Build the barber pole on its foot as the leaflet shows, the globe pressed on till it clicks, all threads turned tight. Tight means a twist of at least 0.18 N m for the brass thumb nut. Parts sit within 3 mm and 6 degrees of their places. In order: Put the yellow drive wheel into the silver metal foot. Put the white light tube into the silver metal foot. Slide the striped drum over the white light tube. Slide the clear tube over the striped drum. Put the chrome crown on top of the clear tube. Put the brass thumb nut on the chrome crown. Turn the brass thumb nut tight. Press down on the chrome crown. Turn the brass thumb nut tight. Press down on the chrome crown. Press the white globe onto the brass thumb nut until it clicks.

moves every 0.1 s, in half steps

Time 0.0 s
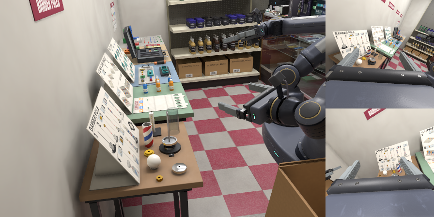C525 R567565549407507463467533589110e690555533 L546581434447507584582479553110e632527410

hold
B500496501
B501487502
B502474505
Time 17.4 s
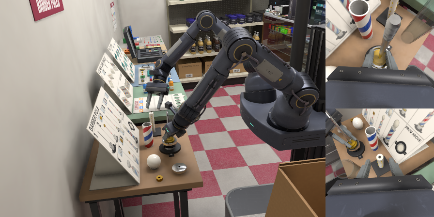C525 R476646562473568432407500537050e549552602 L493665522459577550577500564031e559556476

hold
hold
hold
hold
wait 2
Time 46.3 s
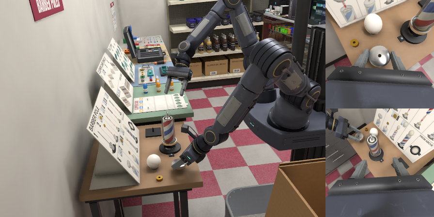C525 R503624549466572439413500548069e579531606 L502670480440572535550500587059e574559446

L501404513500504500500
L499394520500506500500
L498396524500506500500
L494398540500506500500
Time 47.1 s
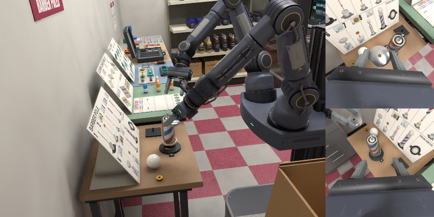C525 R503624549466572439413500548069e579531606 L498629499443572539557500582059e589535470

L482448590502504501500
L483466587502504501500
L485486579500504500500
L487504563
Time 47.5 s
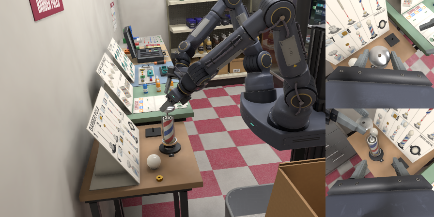C525 R503624549466572439413500548069e579531606 L494624517444572541559500581059e588532480

L493516544500502500500
L498512524
hold
hold
hold
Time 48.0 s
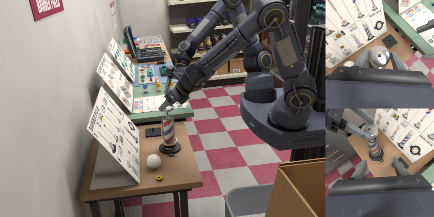C525 R503624549466572439413500548069e579531606 L493626521444572541560500580059e584533482

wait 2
L502500499
hold
L501498498
hold
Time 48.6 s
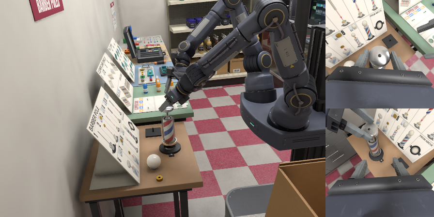C525 R503624549466572439413500548069e579531606 L493626521444572541560500580059e584533482

hold
hold
L504502501
L504506501
L502508499
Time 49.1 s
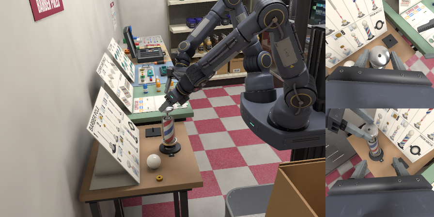C525 R503624549466572439413500548069e579531606 L493627521444572541560500580059e584534482

L501510498
L501510498502500499500
L501510498505500497500
L501508498505500497500
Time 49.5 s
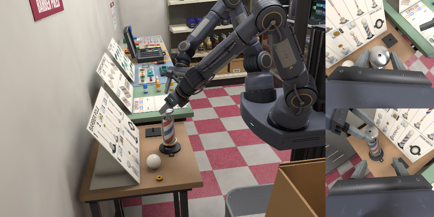C525 R503624549466572439413500548069e579531606 L493629521445572543560498580059e582535480

L501508496504500499500
L499510496502500499500
L499512496
L501510496498498501500
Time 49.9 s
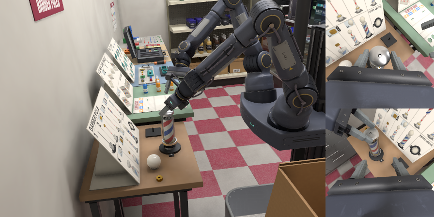C525 R503624549466572439413500548069e579531606 L493631521447572545560495580059e580537478

L501510496495498505500
L502510499492500506500
L502510499
L502508499
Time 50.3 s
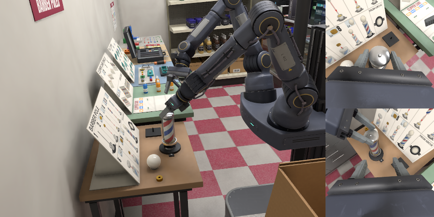C525 R503624549466572439413500548069e579531606 L493634521445572542560499580059e579537477

hold
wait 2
L502500499
L501502498
L501504498
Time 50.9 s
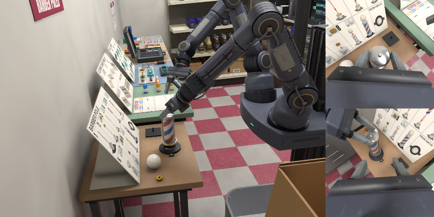C525 R503624549466572439413500548069e579531606 L493635521445572542560499580059e578538476

hold
hold
L502500499498498501513
hold
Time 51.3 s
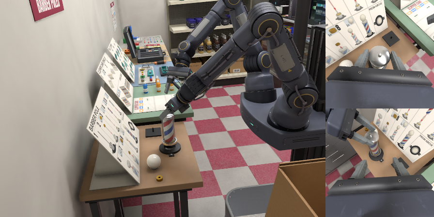C525 R503624549466572439413500548069e579531606 L493635521444572542560500580059e578538476

L502500499500500500500
hold
hold
hold
hold
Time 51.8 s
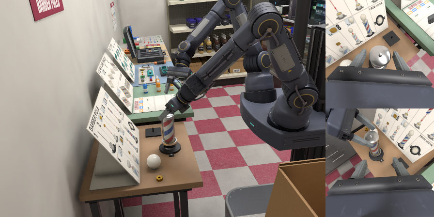C525 R503624549466572439413500548069e579531606 L493635521444572542560500580072e578538476

hold
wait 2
L517480492500500500503
L528462479
L526456457497500497500
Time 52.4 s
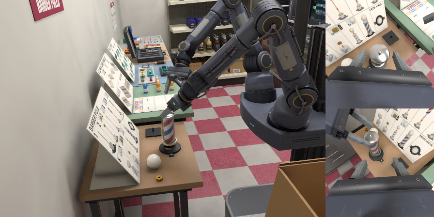C525 R503624549466572439413500548069e579531606 L496632519444572542560500580075e583535476

L514464440492502490492
L491478419484504481500
L474496402478506475487
L468518396474506472500
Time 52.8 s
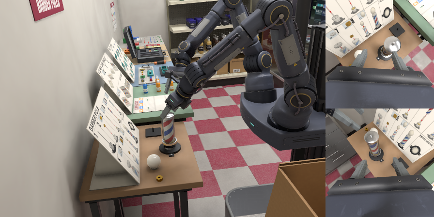C525 R503624549466572439413500548069e579531606 L496627506452580537562500579067e585533483

L468538402475506471497
L474562419476506473500
L478580428476506473496
L483592433476506473500
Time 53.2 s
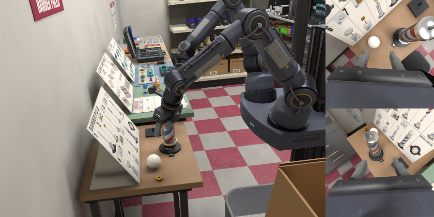C525 R503624549466572439413500548069e579531606 L489637486472593523565501576055e569543488

L483590440478506475497
L485592440478506475500
L486588443477506477500
L488572451482504483500
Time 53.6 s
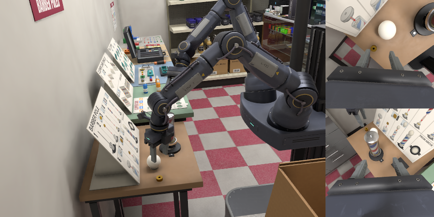C525 R503624549466572439413500548069e579531606 L485659471494600506569500572052e553560490

L492550467487504486500
L498524483
hold
hold
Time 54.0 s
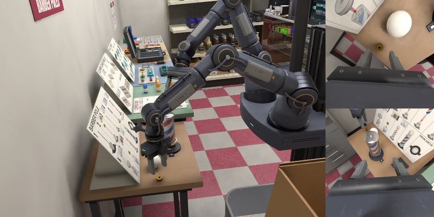C525 R503624549466572439413500548069e579531606 L484666467500600501571499571052e548568490

hold
hold
hold
L500520500
L500540500
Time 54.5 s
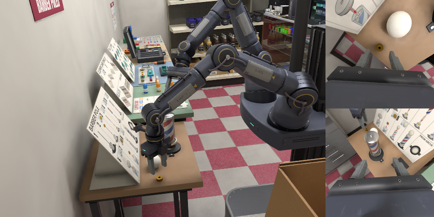C525 R503624549466572439413500548069e579531606 L484667467500600501571500571052e547569490

L502546499498500499500
L502538499
L502530501
L502522501
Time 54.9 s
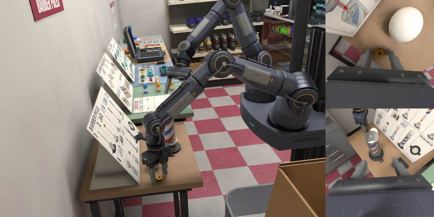C525 R503624549466572439413500548069e579531606 L484676467500600500571500571052e545574490

hold
L502502501
hold
L502498501500500500467
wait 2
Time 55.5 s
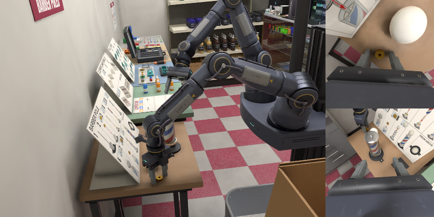C525 R503624549466572439413500548069e579531606 L484678467500600500571500571052e544575490

hold
hold
hold
hold
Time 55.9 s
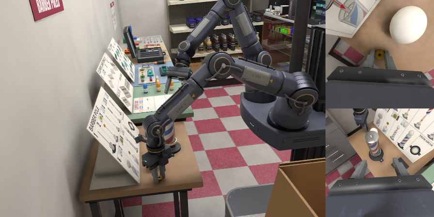C525 R503624549466572439413500548069e579531606 L484678467500600500571500571025e545575490

hold
L502498501500500500493
L502498501500500500504
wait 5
L503472505
L504442509
L505414520
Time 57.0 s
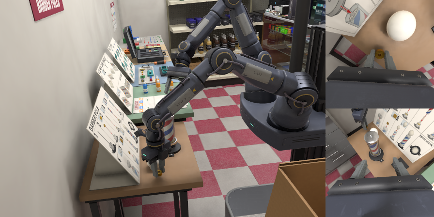C525 R503624549466572439413500548069e579531606 L484670468500600500571500571025e546571491

L510402532
L512398549
L515408562
L517416575
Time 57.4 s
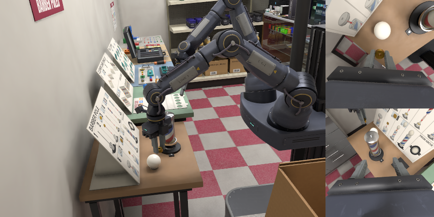C525 R503624549466572439413500548069e579531606 L486650479500600500571500571025e554558497

L521424584
L521428591
L520432588
L520432590
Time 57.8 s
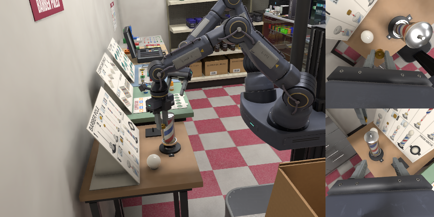C525 R503624549466572439413500548069e579531606 L490637496500600500571500571025e562549506

L520434588
L519454584
L519480577
L516504564
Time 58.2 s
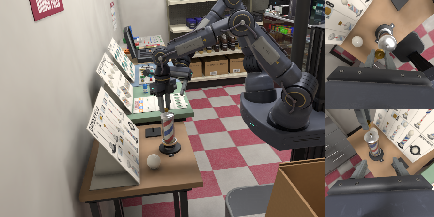C525 R503624550466572439413500548069e579531606 L493627513500600499571500571025e568545514

L511514551
L508512525
L504504507
L502498499
hold
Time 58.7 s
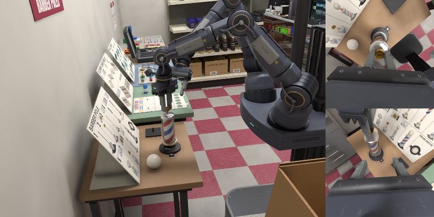C525 R503624549466572439413500548069e579531606 L495629520500600500571500571025e569545517

hold
hold
hold
L501498496
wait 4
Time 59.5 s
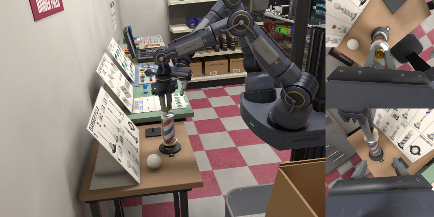C525 R503624550466572439413500548069e579531606 L495629520500600500571500571025e569545517

L502504501
L502508499
L502510499
L502508499
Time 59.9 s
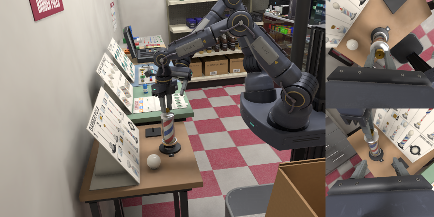C525 R503624550466572439413500548069e579531606 L495631520500600500571500571025e569546517

L502510499
L502510499
hold
hold
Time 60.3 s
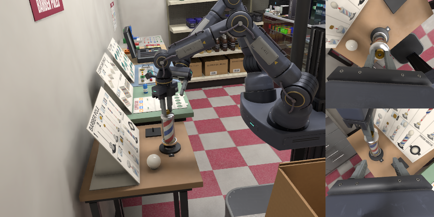C525 R503624550466572439413500548069e579531606 L495633520500600500571500571025e568546518

hold
L501498498500546500500
L501498498500592500500
L501498498500612500500
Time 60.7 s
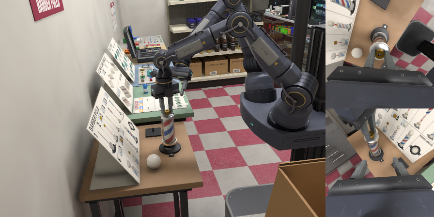C525 R503624550466572439413500548069e579531606 L495633520500600499594500535025e568546515

L501498498500614500500
L501498498500614500500
L501498498500614500500
L501498498501616498500
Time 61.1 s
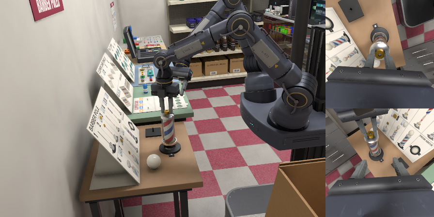C525 R503624550466572439413500548069e579531606 L495633520500600499589500454025e567545508

L501498498501614498500
L501498498500614500500
L501500498500616500500
L501500498500614500500
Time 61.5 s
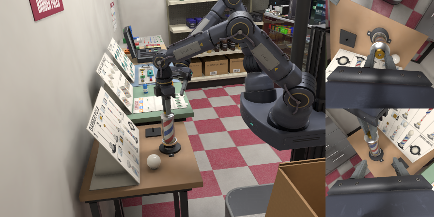C525 R503624550466572439413500548069e579531606 L495633520500600499525499403025e565545501

L501500498500616500500
L501500498500614500500
L501500498500614500500
L501500498500612500500
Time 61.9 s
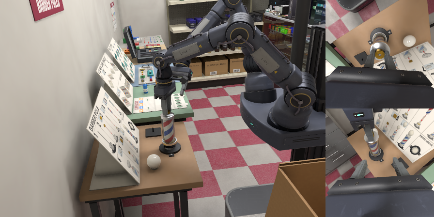C525 R503624550466572439413500548069e579531606 L495633520500600499454499411025e564546494

L501500498501614498500
L501500498501616498500
L501500498500614500500
L501500498502614501500
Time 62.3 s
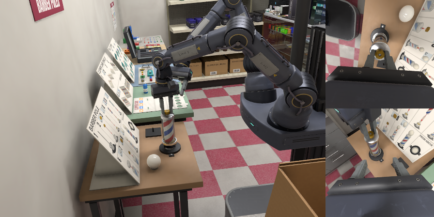C525 R503624550466572439413500548069e579531606 L495633520500600499401500485025e562549489

L501500498502616501500
L501500498500614500500
L501500498500614500500
L501500498500614500500
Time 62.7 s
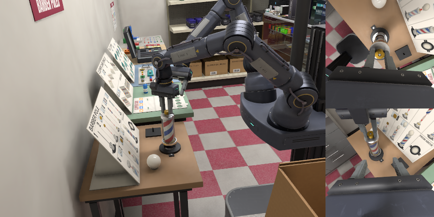C525 R503624550466572439413500548069e579531606 L495633520501600500416501554025e560551484

L501500498500600500510
L501500498500522500508
L501500498500438500500
L502498501499394502500
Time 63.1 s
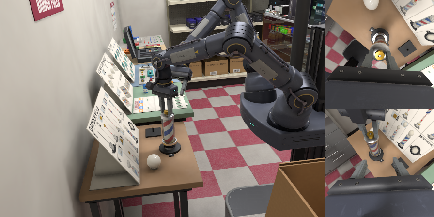C525 R503624549466572439413500548069e579531606 L494633520501600500421501562033e560552483

L504496501499386502500
L504498501500386500500
L502498501500386500500
L502498501500388500500
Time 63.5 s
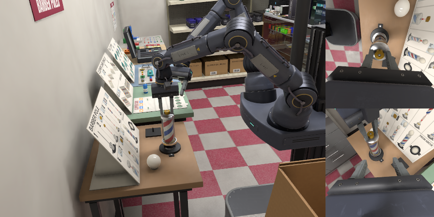C525 R503624549466572439413500548069e579531606 L495633520500600500402500482033e562549488

L502498501500386500500
L502498501500386500500
L502498501499386502500
L502498499499386502500
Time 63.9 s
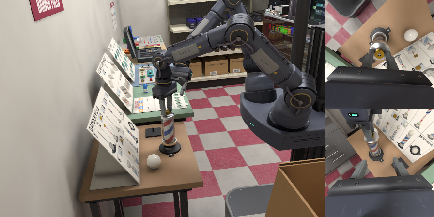C525 R503624549466572439413500548069e579531606 L495633520500600500447500415033e563547493

L502498499500386500500
L502500501500388500500
L502500501500388500500
L502498499500386500500
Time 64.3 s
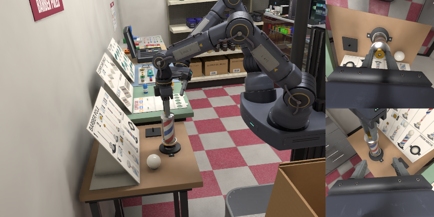C525 R503624549466572439413500548069e579531606 L495633520500600500517500401033e565546499

L502498499500386500500
L502500501500386500500
L502500501500386500500
L502498499500386500500
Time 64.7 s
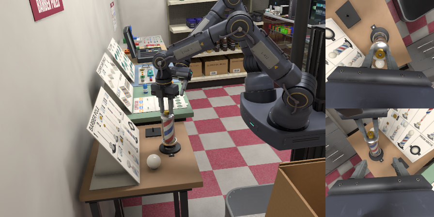C525 R503624549466572439413500548069e579531606 L495633520501600500590499456033e566545506

L504498499499386502500
L504498499498386501500
L502498501500388500485
L500498500500388500500
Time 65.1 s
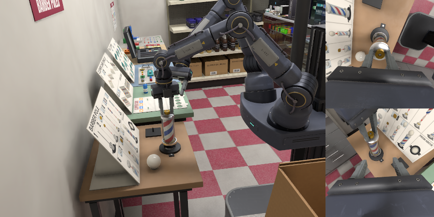C525 R503624550466572439413500548069e579531606 L495633520500600500593500538033e567545513

L502498499500392500500
L502500499500434500500
L501500498499476502500
hold
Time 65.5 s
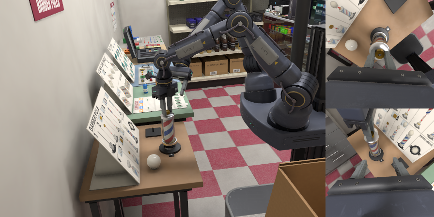C525 R503624550466572439413500548069e579531606 L495633520501600500570500571025e568546517

hold
L501500498500502500504
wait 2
L501500498500548500500
L501500498500594500500
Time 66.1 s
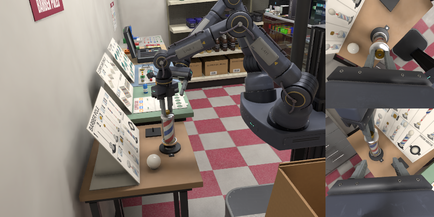C525 R503624550466572439413500548069e579531606 L495633520501600500578500562025e568546516

L501500498500614500500
L501500498500614500500
L501500498502616501500
L501500498502616501500
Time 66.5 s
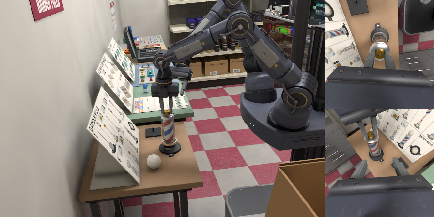C525 R503624550466572439413500548069e579531606 L495633520500600500599500483025e567545509

L501500498500614500500
L501500498500616500500
L501500498500616500500
L501500498500618500500
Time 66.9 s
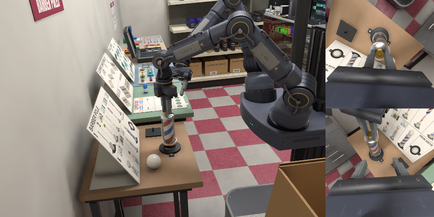C525 R503624549466572439413500548069e579531606 L495633520500600500545500411025e565545502

L501500498500616500500
L501500498500616500500
L501500498500616500500
L501500498500616500500
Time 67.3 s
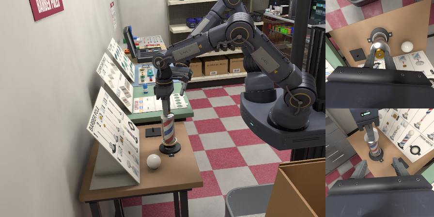C525 R503624549466572439413500548069e579531606 L495633520500600500464500407025e564546495

L501500498500614500500
L501500498500616500500
L501500498500618500500
L501500498500618500500
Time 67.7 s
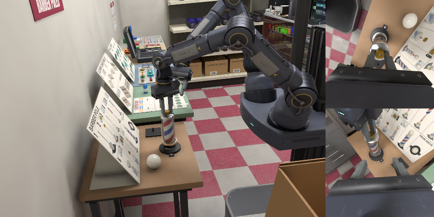C525 R503624549466572439413500548069e579531606 L495633520500600500406500465025e562548490

L501500498500618500500
L501500498500614500500
L501500498500614500500
L501500498500614500500
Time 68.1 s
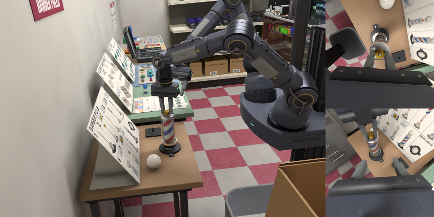C525 R503624549466572439413500548069e579531606 L495633520500600500407500536025e561551484

L501500498500616500500
L501500498500598500510
L501500498500522500508
L501500498500438500500
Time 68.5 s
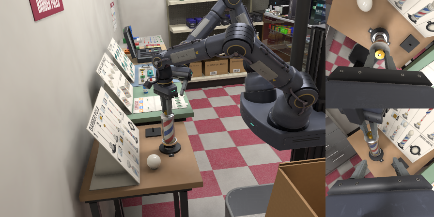C525 R503624549466572439413500548069e579531606 L495633520500600500436500576025e560553481

L501500498500394500500
L501500498500384500500
L502498501500388500500
L504498501498388501500
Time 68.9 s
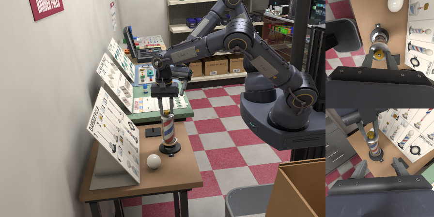C525 R503624549466572439413500548069e579531606 L495634520500600500400500503033e561550486

L504498501498386499500
L502498501500386500500
L501498498499386502500
L502498501499388502500
